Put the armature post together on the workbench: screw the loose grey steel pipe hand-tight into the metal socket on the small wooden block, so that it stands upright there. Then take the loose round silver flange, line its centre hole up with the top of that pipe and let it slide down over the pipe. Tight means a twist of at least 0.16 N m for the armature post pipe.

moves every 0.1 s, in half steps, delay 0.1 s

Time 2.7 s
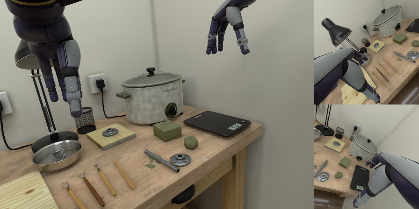C517 R548513396501600500458500591106t516488636i528615637m506616638r482616634 L461524339500600500541500409105t517512636i528385637m506384638r482384634

hold
Rm500498500
Rm500480500r501490502
Rm500458495r504459498
Rm500436476r506431479
Rm500441461r505431459
Rr503458464
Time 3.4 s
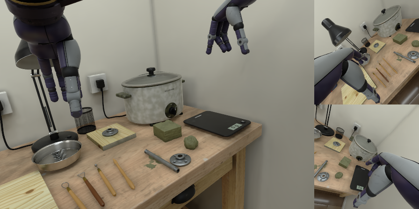C517 R548513396501600500458500591083t516488636i528615637m505560626r487560625 L461524339500600500541500409105t517512636i528385637m505384638r482384634

Rr501483474
Rr500495488
Ri500499500r500497492
R496504499499496498500t500506501i499494501 L496500495500498500500
R490510501497492497500t500511501i499488501 L490500484500496500500
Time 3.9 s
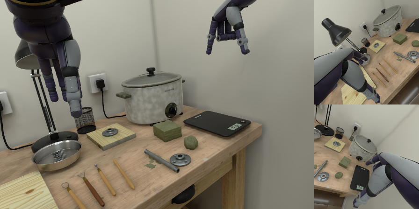C517 R547513396501600500458500591071t517488636i528614637m505537599r489531589 L461524338500600500541500409105t517512636i528385637m505384638r482384634

R479520501496484493500t500513501i499486501 L478500467500490500500
R466534501494472489500t500512500i499489500 L465500448500482500500
R458542500492464488500t500510498i499490496 L456500435500478500500
R454546501489460487500t500510493i499490490 L454500429500476500500
R453546499490460489500t500512484i499488481 L454500429500476500500
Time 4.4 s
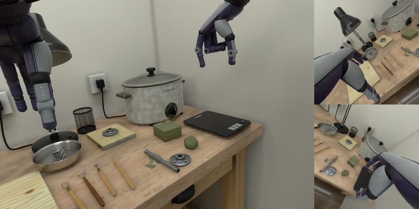C517 R540521396510599495438510577043t517507636i527595637m506537599r489530588 L452524326500600501554500416105t517512636i528385637m506384638r482384634

R451548500491460492500t500513481i499488479 L452500428498476501500
R452548502494458494500t500511485i499489485 L452500428498476501500
R449552500494456496500t500510490i499490493 L454500429498476501500
R449552499493456498500t500501498i500500498m500500499 L454500429498478501500
R449552499494454500500t500505499i499495498m500499497r500500498 L456500433498478501500
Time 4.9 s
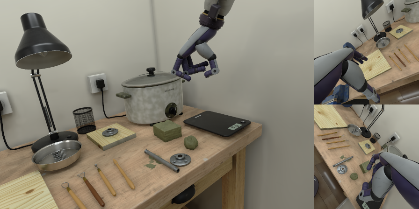C517 R526535395520598494413521545015t517525614i525577614m505537599r489530588 L439524306500600500572500430105t517512636i528385637m506384638r482384634

R447554499495454504500t500502499i500497500m500500499r500501500 L465500447500482500500
R448554501496456506500t500504499i500496499m500500499r500500499 L478500465500488500500
R445554500496456508500t501509497i500493497m500498496r500499496 L487500481
R444554498499454511500t500501499i500499501m500500501r500500501
R449554499500456513500t500502499i500497500m500499500r500499500
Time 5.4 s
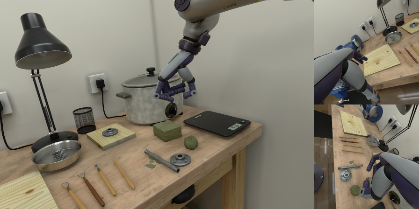C517 R511550395518598498402518503006t518531613i525571612m506535595r489530585 L432524295501600500580500439105t517512636i528385637m506384638r482384634

R451554500499458515500t499496500i500503502m500501503r500501503
R453556499500460517500i500502501
R453560497502462518500
R457564498501470515500
R459566497497476510500
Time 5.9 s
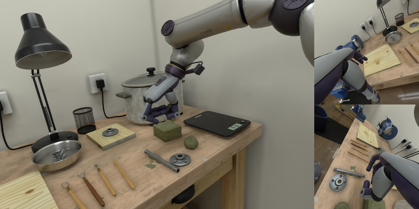C517 R497566395503600502406503465010t517528613i525573614m505536598r489531588 L432524295500600500580500439105t517512636i528385637m506384638r482384634

R468554498496486506500
R478538499496494501500
R489518499
R496506499
hold
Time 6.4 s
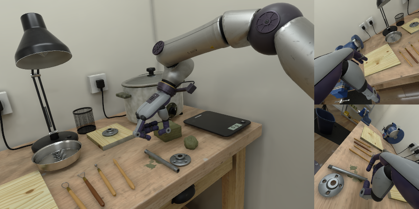C517 R491576394500600500410500456010t517528613i525574614m506536598r489531588 L432524295500600500580500439105t517512636i528385637m505384638r482384634

hold
R498504501
R495512498
R494522496
R492528494
R492530496
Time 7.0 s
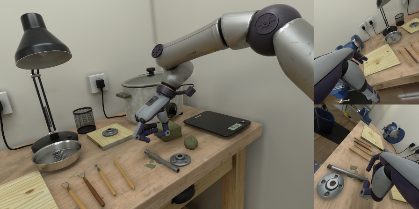C517 R490579394500600500410500456010t517528613i525574614m506536598r489531588 L432524295500600500580500439105t517512636i528385637m505384638r482384634

R497528497
R499522498
R500512500
R500506500
hold
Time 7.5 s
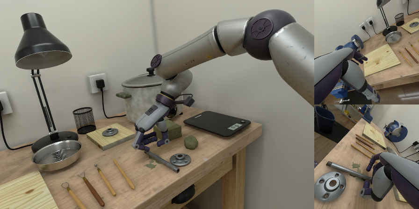C517 R489585393500600500410500457010t517528613i525574614m505536598r489531588 L432524295500600500580500439105t517512636i528385637m505384638r482384634

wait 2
R500500500
R500504500
R500508500
R500510500
R500510500
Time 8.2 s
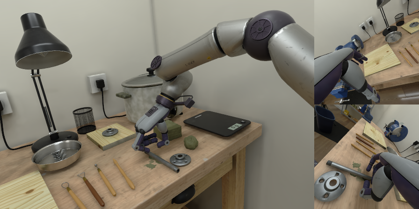C517 R489587393500600500410500457010t517528613i525574614m505536598r489531588 L432524295500600500580500439105t517512636i528385637m506384638r482384634

R500510500
R500510500
R500508500
R500508500
R500510500
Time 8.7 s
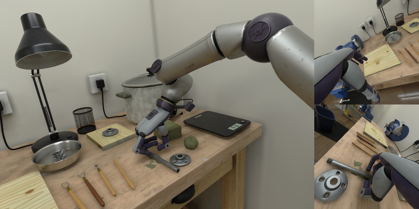C517 R489589393500600500410500457010t517528613i525574614m505536598r489531588 L432524295500600500580500439105t517512636i528385637m505384638r482384634

R500510500
R500508500
R500508500
R500510500
R500510500
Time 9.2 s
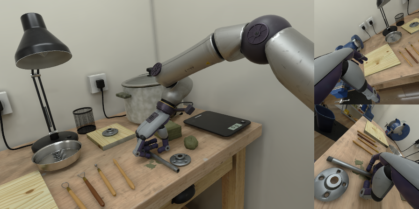C517 R489592393500600500410500457010t517528613i525574614m505536598r489531588 L432524295500600500580500439105t517512636i528385637m505384638r482384634

R500500500
Ri500501501
Ri500501501
hold
hold
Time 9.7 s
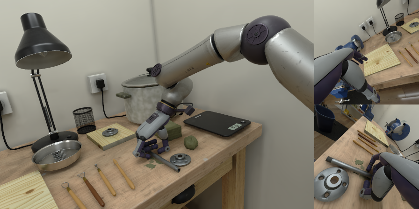C517 R489592393500600500410500457010t517528613i525574614m505536598r489531588 L432524295500600500580500439105t517512636i528385637m505384638r482384634

hold
hold
Rt500503500i499497500
Rt500504500i499495500
Rt500504500
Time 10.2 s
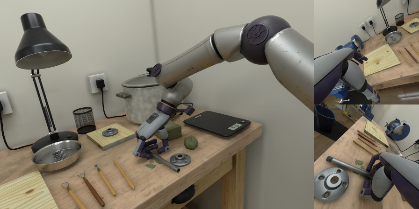C517 R489592393500600500410500457010t517529613i525573614m506536598r489531588 L432524295500600500580500439105t517512636i528385637m506384638r482384634

Rt500503500i499495500
R501500502t500503500i499495500
hold
Rt500503500i500502500
Rt500503500
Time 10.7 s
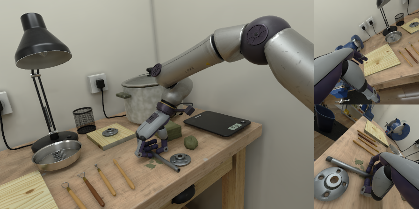C517 R489592393500600500410500457000t517534613i524565614m505536598r489531588 L432524295500600500580500439105t517512636i528385637m506384638r482384634

Rt500503500
Rt500503500
Rt500503500
Rt500503500
hold
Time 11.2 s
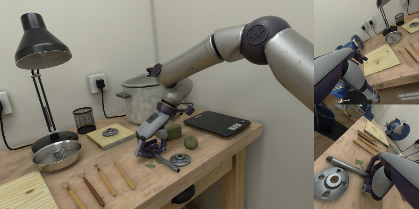C517 R489592393500600500410500457000t517539613i525568614m505536598r489531588 L432524295500600500580500439105t517512636i528385637m506384638r482384634

hold
Rt500501500
Rt500501500
Rt500498500i500499500
R500502500t501503497i500494497m500499497r500499497
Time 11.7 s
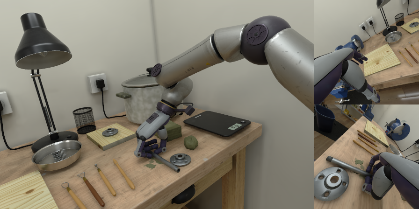C517 R489592393500600500410500457000t517541613i525568614m506536598r489531588 L432524295500600500580500439105t517512636i528385637m505384638r482384634

R500504500t501509494i499489493m500498495r500498495
Rt502512493i499487492m500498495
R500502500i499490494m500498495r500499495
R500504500t502512493m500498495r500499495
R500504500i499491496m500498495r500499495
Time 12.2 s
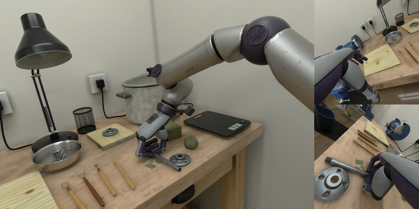C517 R489592393500600500410500457000t517541612i524563611m505534593r489529583 L432524295500600500580500439105t517512636i528385637m506384638r482384634

Rm500498495r500499495
R500502500m500499495r500499495
Rm500499495r500499495
Rm500499495r500500495
hold
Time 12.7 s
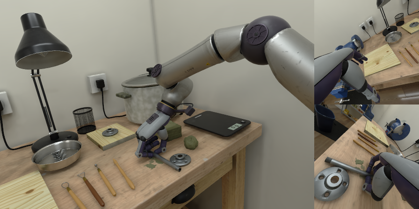C517 R489592393500600500410500457000t517541612i524564612m506531585r489528575 L432524295500600500580500439105t517512636i528385637m506384638r482384634

Rt502512492m500500497r500500497
R500500500
R500496500m500501498
R500490500
R500476500
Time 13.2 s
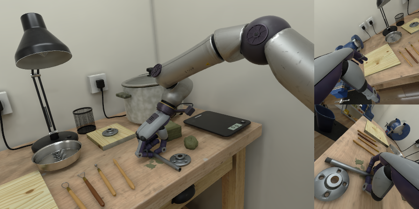C517 R489592393500600500410500457000t517542612i524564612m505531580r489528571 L432524295500600500580500439105t517512636i528385637m506384638r482384634

R500468500
R500464500
R498468501
R500476500
R500488500
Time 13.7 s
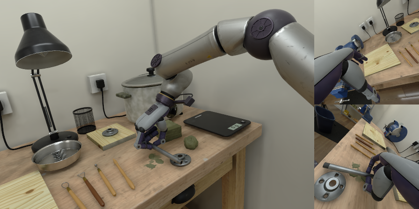C517 R489584393500600500410500457000t516542612i524563612m505532579r489528571 L432524295500600500580500439105t517512636i528385637m505384638r482384634

hold
hold
R496490508507504502500
R493478515514506504500
R486462528522510509500t504513491i499492496m500500499
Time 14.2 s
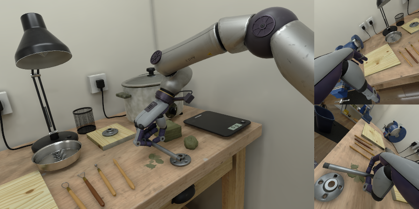C517 R488582394499600502409500458000t516542612i524563612m505532579r489528571 L432524295500600500580500439105t517512636i528385637m505384638r482384634

R480448541532514514500
R476436542537514517500
R473432543540514518500
R474432541541514520500
R476432540540514524500
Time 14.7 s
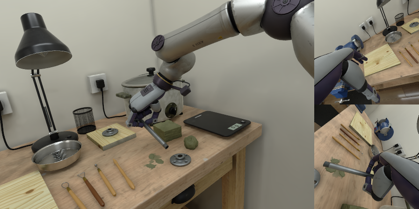C517 R482568405488594532405499468000t516542612i524563612m506532579r489528571 L432524295501600500580500439105t517512636i528385637m505384638r482384634

R480436539537516527500
R483440542533518529500
R483442542531518529500
R480448541530518532500
R481460543531520534500
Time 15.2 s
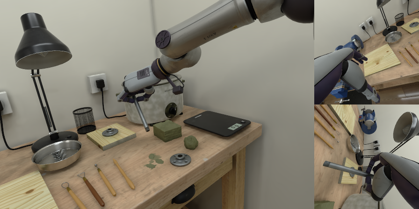C517 R476549418475573563403483481000t516542612i524563612m505532578r489528571 L432524295501600500580500439105t517512636i528385637m506384638r482384634

R480474547532522531500
R466484543534514524500
R451490536535502515500
R436494530534490507500
R426496525535482498500
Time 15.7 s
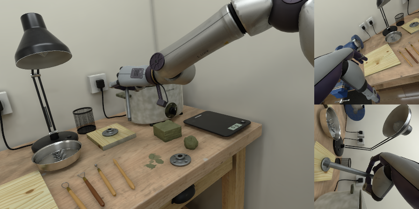C517 R466541431469543584408463485000t516542612i524563612m506532578r489528571 L432524295500600500580500439105t517512636i528385637m506384638r482384634

R425500522536478494500
R436502518532480493500
R453504512524484496500
R472502505516490497500
R489502504
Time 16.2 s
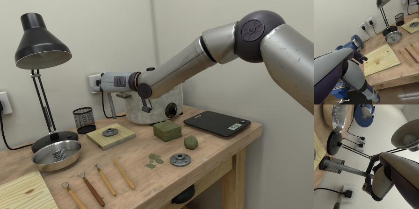C517 R448540436455519587412475460000t516542612i524563612m506532578r489528571 L432524295500600500580500439105t517512636i528385637m506384638r482384634

R496500501502498499500
hold
hold
R496506501t503514490i499492497
R493512504
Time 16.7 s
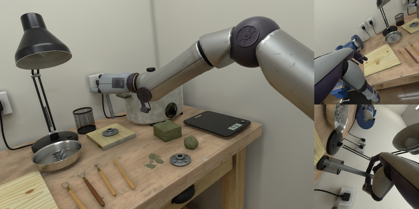C517 R446540437453517587413477457000t516542612i524563612m505532578r489528571 L432524295500600500580500439105t517512636i528385637m505384638r482384634

R486522507502498499500
R482532508501498497500
R479536512501498497500
R480532511501498497500
R486526507
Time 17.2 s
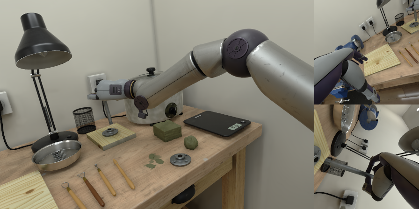C517 R442546439452517586413479456000t516542612i524564613m505532578r489528571 L432524295500600500580500439105t517512636i528385637m505384638r482384634

R491514503502500499500
R494508502
R498502501
hold
hold
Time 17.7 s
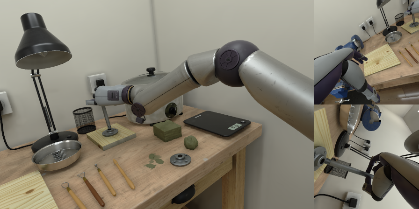C517 R440551440452517586413480455000t516542612i524564613m506532578r489528571 L432524295500600500580500439105t517512636i528385637m505384638r482384634

R501500502
R499504504
R498508507
R499506504
R500504500
R499504498
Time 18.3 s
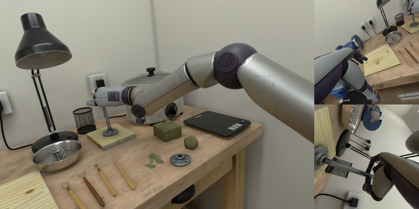C517 R440552441452517586413480455000t516542612i524564613m505532578r489528571 L432524295500600500580500439105t517512636i528385637m505384638r482384634

R500506500
R500504500
R500506500
R500500500
hold
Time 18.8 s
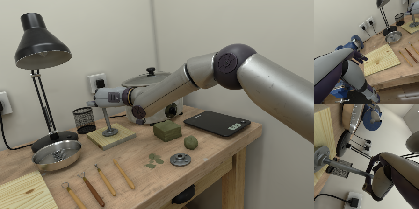C517 R440553441452516586413480455000t516542612i524564613m506532578r489528571 L432524295500600500580500439105t517512636i528385637m506384638r482384634

hold
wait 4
R496500501
R495500504
R493500504
R493500504
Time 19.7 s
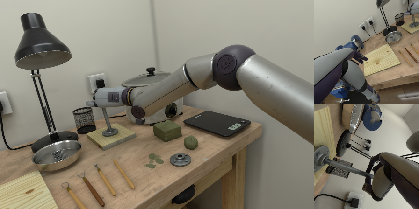C517 R439553441452517586413480455000t516542612i524564613m506532578r489528571 L432524295500600500580500439105t517512636i528385637m505384638r482384634

R492500503
R493500504
R493500504
R497502503501500502500
R505500496505500509500
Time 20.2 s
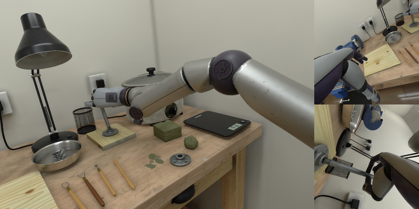C517 R437553442452517586413480455000t516542612i524564613m505532578r489528571 L432524295500600500580500439105t517512636i528385637m506384638r482384634

R513500489511500513500
R517498488513500514500
R518500490512500515500
R516500490512500515500
R515502488512500517500
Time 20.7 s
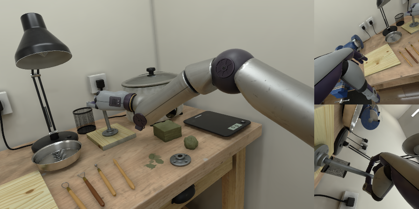C517 R440552440451504587416474453000t516542612i524564614m505532578r489528571 L432524295501600500580500439105t517512636i528385637m506384638r482384634

R515502488512500517500
R514502491511500513500
R509502495
Rt504513491i499490494
hold
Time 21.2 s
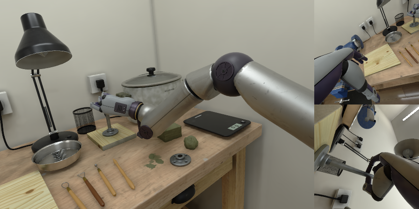C517 R444552437451490586419468450000t516542612i524565614m505532578r489528571 L432524295501600500580500439105t517512636i528385637m506384638r482384634

R500502500
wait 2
R500502500500506500500
R500502500500518500500
R500502500500530500500
R500502500500536500500
R500502500498538501500
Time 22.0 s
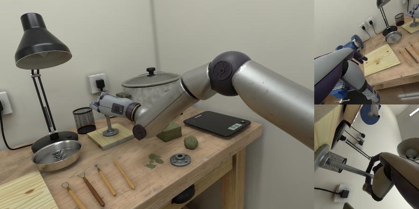C517 R444552438462489592414468461000t516542612i524564613m505532578r489528571 L432524295500600500580500439105t517512636i528385637m505384638r482384634

R500500500498538501500
R500500500500538500500
R500502500500538500500
R500500500500538500500
R500500500498536501500
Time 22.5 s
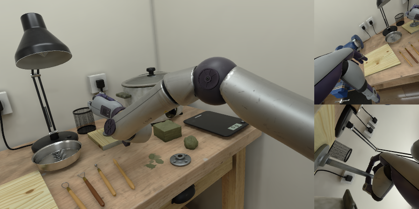C517 R446552438497489599405468493000t516542612i524564613m506532578r489528571 L432524295500600500580500439105t517512636i528385637m506384638r482384634

R500502500498536501500
R499502498500538500500
R499502498500532500500
R500502500500518500500
hold
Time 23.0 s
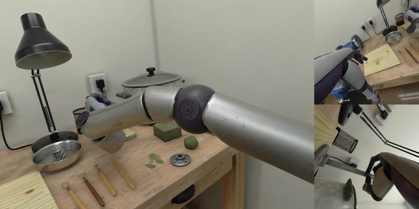C517 R447552438529489595409468525000t516542612i524564613m506532578r489528571 L432524295500600500580500439105t517512636i528385637m505384638r482384634

R502502499
hold
hold
R500498500
R501494502
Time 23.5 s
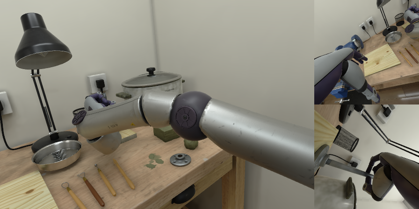C517 R447552438532489594409468527000t516542612i524564613m505532578r489528571 L432524295500600500580500439105t517512636i528385637m505384638r482384634

R503488501
R505482502
R503480503
R501486502
hold
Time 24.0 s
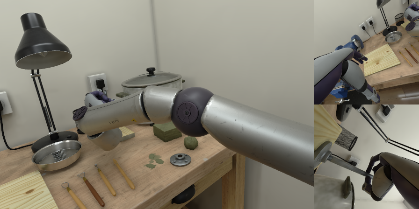C517 R447549438532489594409468527000t518542612i524564613m505532578r489528571 L432524295500600500580500439105t517512636i528385637m506384638r482384634

hold
hold
R502496499
R505490496
R511484488
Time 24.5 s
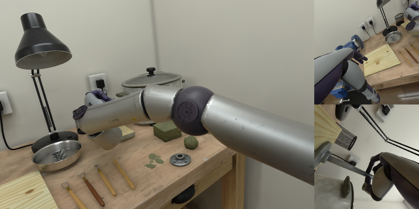C517 R448548438532489594409468527000t518542612i524564613m505532578r489528571 L432524295500600500580500439105t517512636i528385637m505384638r482384634

R523478475
R534478463498500501500
R547482452
R555492445
R558496442
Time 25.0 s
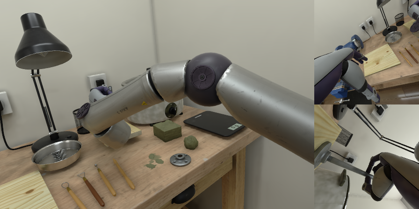C517 R457544429531489595409468526000t518542612i524564613m505532578r489528571 L432524295501600500580500439105t517512636i528385637m506384638r482384634

R554498443
R555498445
R553500446
R548504450
R542512456
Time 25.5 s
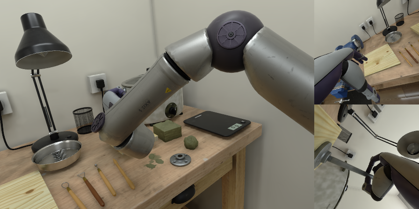C517 R472544413531490595409468526000t518542612i524564613m505532578r489528571 L432524295501600500580500439105t517512636i528385637m505384638r482384634

R531522468
R520528478
R511524488
R504514494
R501506497
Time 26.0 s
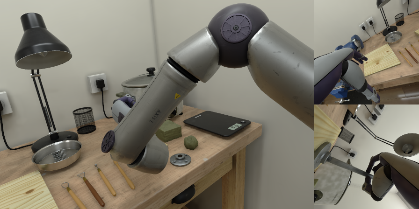C517 R478549407531490594409468527000t517542612i524564613m505532578r489528571 L432524295501600500580500439105t517512636i528385637m506384638r482384634

hold
hold
hold
R500500500
R500504500
R500506500
